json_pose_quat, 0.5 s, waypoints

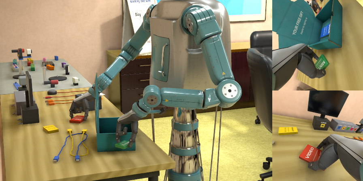R 450 -307 797, 24 34 -91, 82 -58 0, 36, tips 15 10 124, 15 78 125, 6 44 70. L 371 254 845, 24 17 -96, -56 83 0, 27, tips 15 -17 124, 15 -73 126, 6 -45 65. Base. Camera 802 1771 1416, -30 -93 -23, -95 31 -2
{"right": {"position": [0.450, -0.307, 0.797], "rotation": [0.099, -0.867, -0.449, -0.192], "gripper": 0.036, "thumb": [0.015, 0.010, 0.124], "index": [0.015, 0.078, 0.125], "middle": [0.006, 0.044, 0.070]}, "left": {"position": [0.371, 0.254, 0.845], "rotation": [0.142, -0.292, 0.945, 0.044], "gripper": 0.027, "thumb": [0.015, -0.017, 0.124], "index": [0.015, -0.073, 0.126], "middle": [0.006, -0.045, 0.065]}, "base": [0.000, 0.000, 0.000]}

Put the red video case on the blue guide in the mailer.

{"right": {"position": [0.418, -0.269, 0.839], "rotation": [0.104, -0.851, -0.478, -0.190], "gripper": 0.021, "thumb": [0.015, 0.024, 0.123], "index": [0.016, 0.065, 0.123], "middle": [0.006, 0.044, 0.065]}, "left": {"gripper": 0.011, "thumb": [0.015, -0.024, 0.123], "index": [0.015, -0.067, 0.125]}}
